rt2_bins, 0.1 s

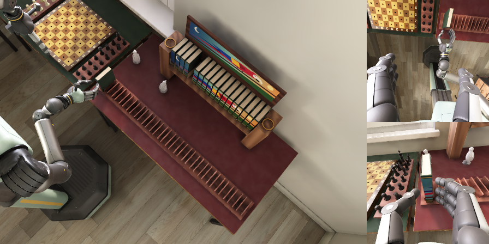R 514 66 129, 91 0 -42, 0 -100 0, 32, tips 0 -26 145, 23 24 147, 0 24 146, -23 24 147. L 434 191 507, 0 0 -100, 0 -100 0, 126, tips 0 76 145, 23 -74 147, 0 -74 147, -23 -74 147. Base. Camera 300 -662 1552, 26 16 -95, 67 -74 6

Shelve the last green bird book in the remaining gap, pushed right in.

0 128 128 128 128 128 128 190 128 128 128 128 128 128 128 128 128 128 128 128 128 128 128 128 128 128 0 128 128 128 128 128 128 128 128 128 128 128 128 128 128 128
